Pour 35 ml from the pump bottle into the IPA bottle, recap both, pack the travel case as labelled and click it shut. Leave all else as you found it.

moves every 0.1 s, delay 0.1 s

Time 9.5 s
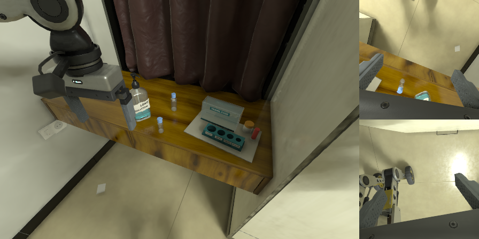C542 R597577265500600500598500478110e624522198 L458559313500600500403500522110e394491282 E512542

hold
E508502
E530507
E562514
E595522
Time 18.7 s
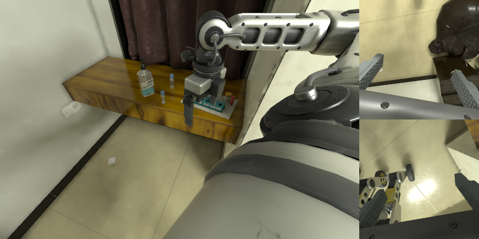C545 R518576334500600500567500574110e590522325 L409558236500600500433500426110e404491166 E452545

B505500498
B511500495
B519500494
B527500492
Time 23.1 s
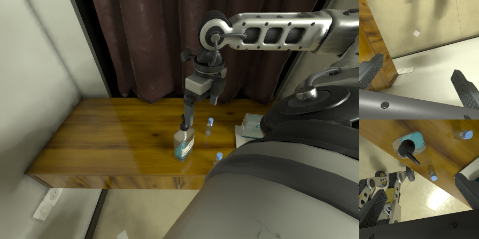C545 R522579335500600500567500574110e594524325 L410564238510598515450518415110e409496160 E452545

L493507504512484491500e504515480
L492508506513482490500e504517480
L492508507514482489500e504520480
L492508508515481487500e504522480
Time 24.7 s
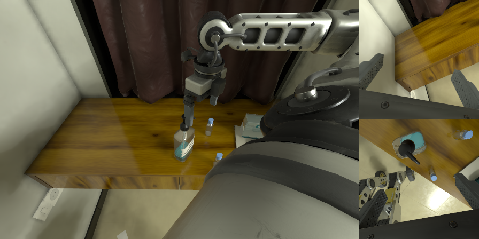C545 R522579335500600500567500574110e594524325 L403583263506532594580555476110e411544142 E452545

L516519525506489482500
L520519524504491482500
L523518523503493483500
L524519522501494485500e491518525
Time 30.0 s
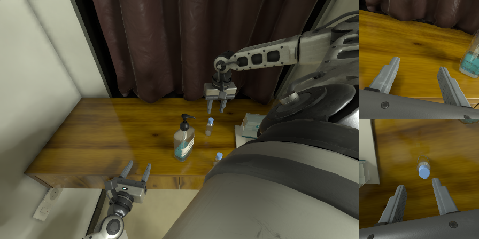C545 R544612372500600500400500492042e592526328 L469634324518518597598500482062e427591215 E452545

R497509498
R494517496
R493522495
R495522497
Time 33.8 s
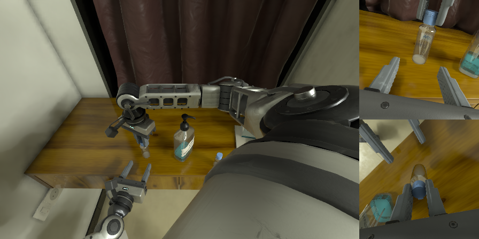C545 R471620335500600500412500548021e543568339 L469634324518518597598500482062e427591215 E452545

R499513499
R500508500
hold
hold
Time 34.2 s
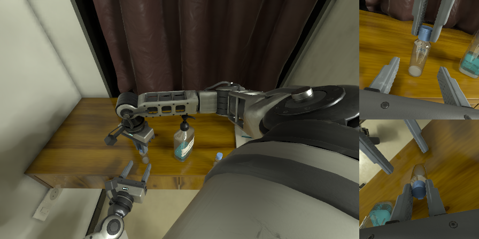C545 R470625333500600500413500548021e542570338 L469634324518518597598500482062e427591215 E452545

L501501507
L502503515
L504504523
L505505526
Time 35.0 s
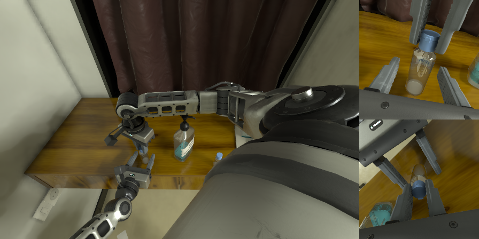C545 R470625333500600500412500548021e542570338 L471637337518517597598500482062e435590227 E452545

hold
hold
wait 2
L501501500
hold
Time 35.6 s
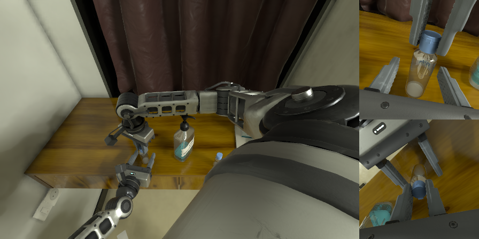C545 R470625333500600500412500548021e542570338 L471637337518518597598500482062e436590228 E452545

hold
hold
L500500500500500500463
hold
hold
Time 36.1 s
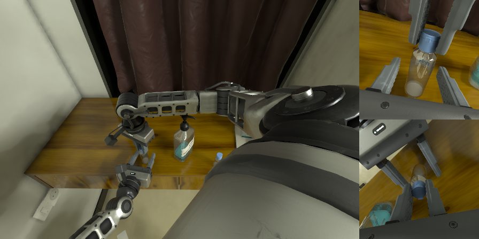C545 R470625333500600500412500548021e542570338 L471637337518518597598500482044e436590228 E452545

hold
hold
L500500500501500500494
R500500500500495500500
R500500500500485500500
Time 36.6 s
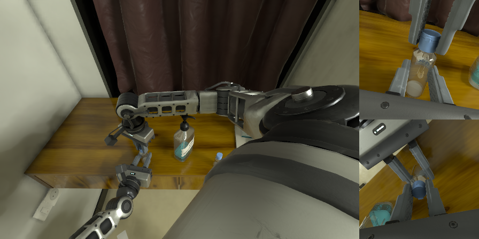C545 R470625333500600500412500548021e542570338 L471637337518517597598500482029e436590228 E452545

R500500500500471500500 L500500499500500500500
R500500500500457500500
R500500500500450500500
R500500501500449500500
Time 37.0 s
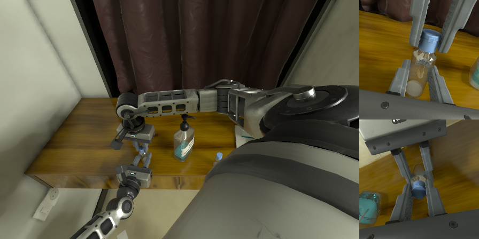C545 R470625333500600500401500510021e542568339 L471637337517517597598500482029e436590228 E452545

R500500501500449500500
R500500501500448500500
R500500500500448500500
R500500500500449500500
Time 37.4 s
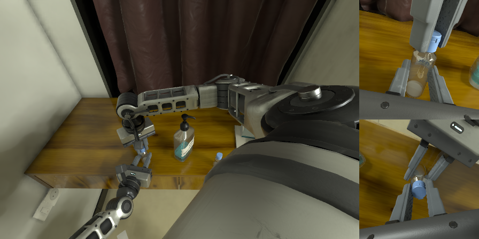C545 R470625333500600500421500438021e541565341 L471637337518517597598500482029e436590228 E452545

R499500500500449500500
R499500500499449500500
R500500500499449501500
R500500500500449501500
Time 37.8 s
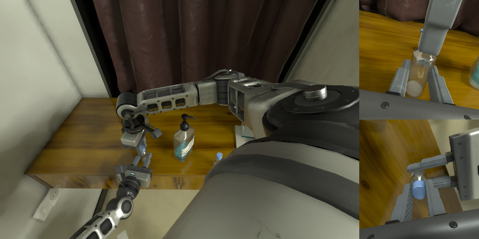C545 R470625333501600500486500401021e541562342 L471637337518517597598499482029e436590228 E452545

R500500500500448500500
R499500500499448500500e497490504
R499500500499449500500
R500500500500449501500
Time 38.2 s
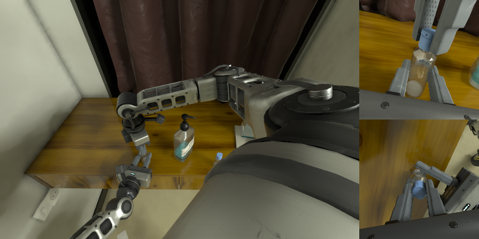C545 R470625333500600500559500419021e540558343 L471637337518517597598500482029e436590228 E452545

R500500500500449501500
R500500500499449500500
R500500500499449500500
R500500500500449500500
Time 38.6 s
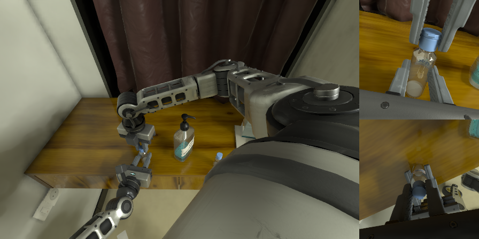C545 R470625333500600500598500482021e540556344 L471637337518517597598500482029e436590228 E452545

R500500500500449500500
R500500500499448500500
R500500500499448500500
R500500500500449500500
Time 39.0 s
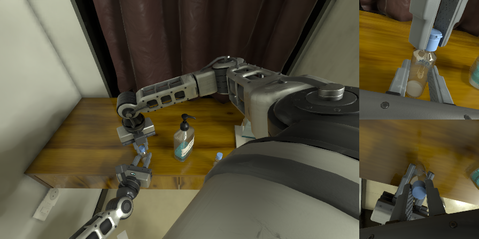C545 R470625333500600500584500555021e539554345 L471637337518517597598500482029e436590228 E452545

R500500500500455500500
R500500500500464500500
R500500500500477500500
R500500500500490500500
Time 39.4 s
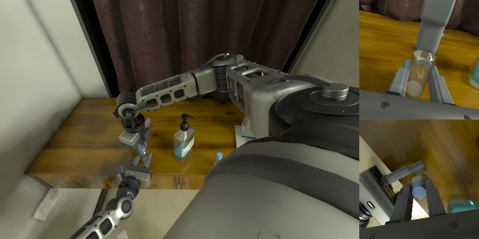C545 R470625333500600500532500595021e539552345 L471637337518517597598500482029e436590228 E452545

hold
hold
R500500500500500500519
hold
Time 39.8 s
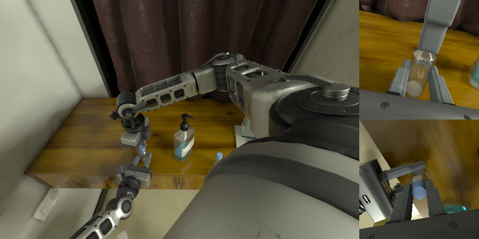C545 R470625333500600500524500597021e539552345 L471637337518517597598500482029e436590228 E452545

hold
hold
R500500500500502500500
R500500500500511500500
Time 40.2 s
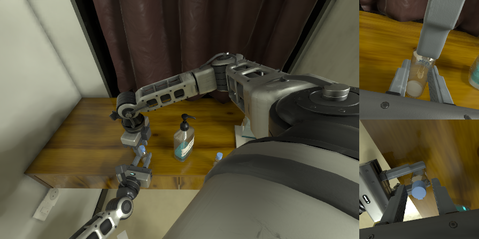C545 R470625333500600500524500597040e539552345 L471637337518517597598500482029e436590228 E452545

R500500500500523500500
R501500500500536500500
R501500500500547500500
R500500500500552500500e500503499
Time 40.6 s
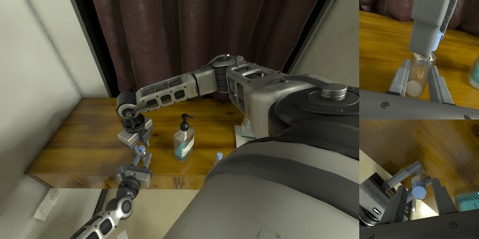C545 R470625333500600500561500579040e539553345 L471637337518517597598500482029e436590228 E452545

R499501500500552500500
R499500500500552500500
R500500500500553500500
R501500500500553500500
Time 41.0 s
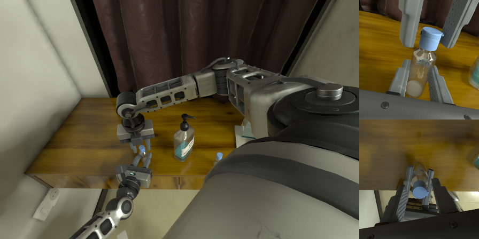C545 R470625333500600500599500513040e539555344 L471637337518517597598500482029e436590228 E452545

R500500500500552500500
R500500500500552500500
R500500500500553500500
R500500500500553500500
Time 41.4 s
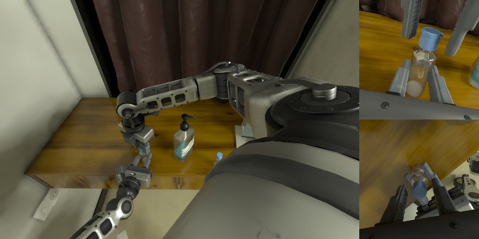C545 R470625333500600500580500439040e540557344 L471637337518517597598500482029e436590228 E452545

R500500500500552500500
R500500500500552500500
R499500500501551500500e501503499
R500500500500542500500
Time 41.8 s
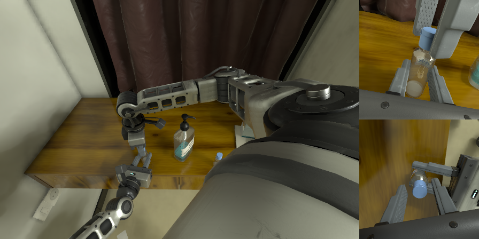C545 R470625333500600500514500401040e541560342 L471637337518517597598500482029e436590228 E452545

R500500500500530500500
R500501500500516500500
R500500500
R500500500500501500500
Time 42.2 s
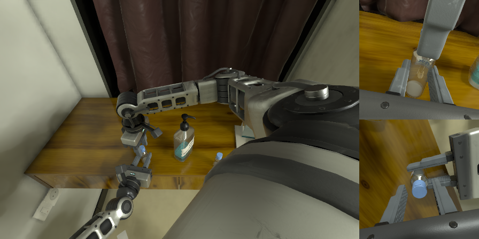C545 R470625333500600500476500403040e541561342 L471637337518517597598500482029e436590228 E452545

hold
hold
R500500500500499500474
hold
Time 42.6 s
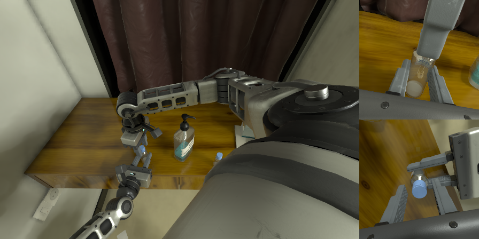C545 R470625333500600500476500403037e541561342 L471637337518517597598500482029e436590228 E452545

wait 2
R500500500500499500500
R500500500500490500490
R500500500500478500500
R500500500500465500500
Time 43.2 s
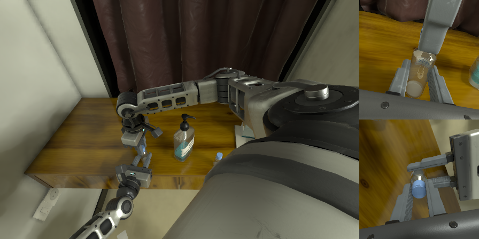C545 R470625333500600500482500402021e541561342 L471637337518517597598500482029e436590228 E452545

R500499500500455500500
R500499500500451500500
R500500500500450500500
R500500500500450500500
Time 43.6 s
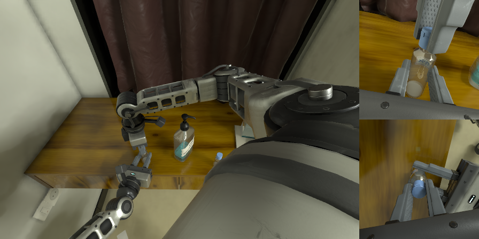C545 R470625333500600500542500409021e541559343 L471637337518517597598500482029e436590228 E452545

R500500500500449500500
R500499501500449500500
R500499500500450500500
R500499500500450500500
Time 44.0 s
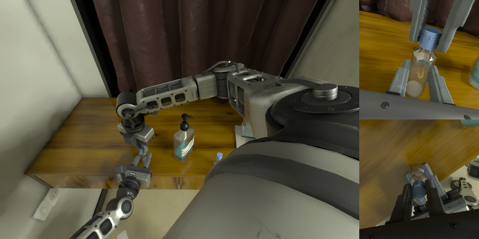C545 R470625333500600500593500463021e540557344 L471637337518517597598500482029e436590228 E452545

R500500500500449500500
R500500500499449500500
R500499500499450500500
R500499500500450500500
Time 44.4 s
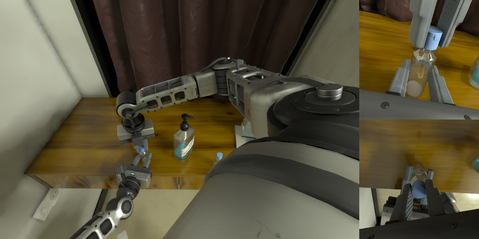C545 R470625333500600500593500537021e539554345 L471637337518517597598500482029e436590228 E452545

R500499500500451500500 L500500500
R500500500500460500500
R500500500500471500500
R500498500500484500500
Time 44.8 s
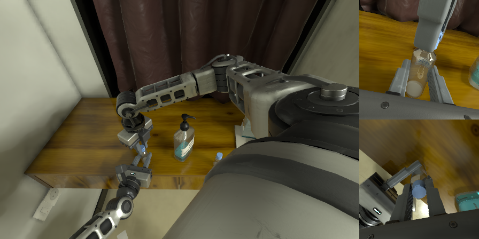C545 R470625333500600500549500587021e539553345 L471637337518517597598500482029e436590228 E452545

R500496500
R500497500
hold
hold
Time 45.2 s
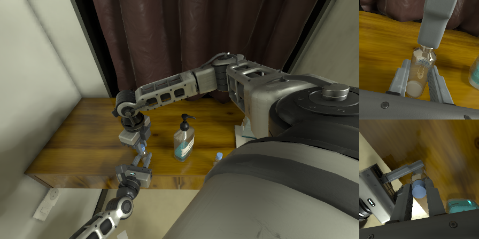C545 R470623333500600500536500593021e539552345 L471637337518517597598500482029e436590228 E452545

R500495500
R498489502
R492490512500503500500e495492502
R486496523500507500500
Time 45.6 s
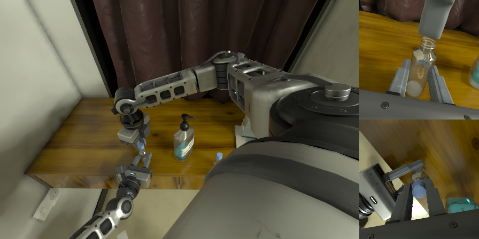C545 R469621334500600500537500593021e539551346 L471637337518517597598500482029e436590228 E452545

R481509531500509500500
R478521534500510500500
R478528535500511500500
R480531532500510501500
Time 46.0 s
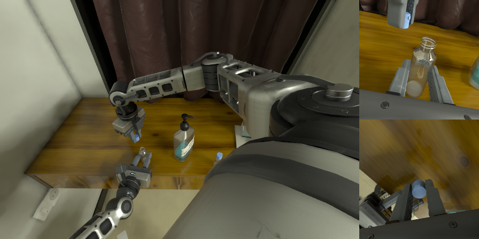C545 R461626347501600499549500587021e532551345 L471637337518517597598500482029e436590228 E452545

R486535522501506501500
R493536511501503500500
R497529504
R499519501
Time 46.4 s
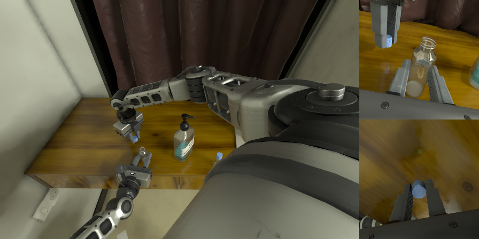C545 R456640355501600499556500583021e522558341 L471637337518517597598500482029e436590228 E452545

R500512500
R501509500
hold
R500501500
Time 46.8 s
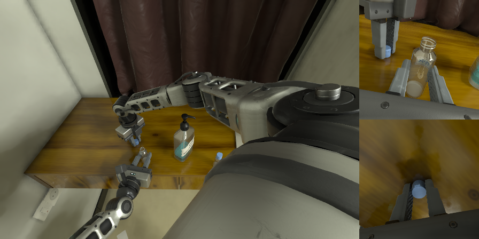C545 R456645356501600500556500583021e520561339 L471637337518517597598500482029e436590228 E452545

hold
hold
R500500500500500500540 L500500500500500500540
R500500500500500500540 L500500500500500500540
R500500500500500500537 L500500500500500500540
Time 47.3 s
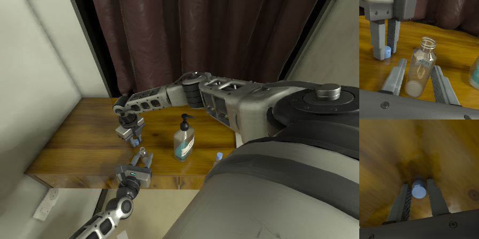C545 R456645356501600500556500583042e520561339 L471637337518517597598500482056e436590228 E452545

L500500500500500500540
L500500500500500500532
hold
R500497500 L500499498
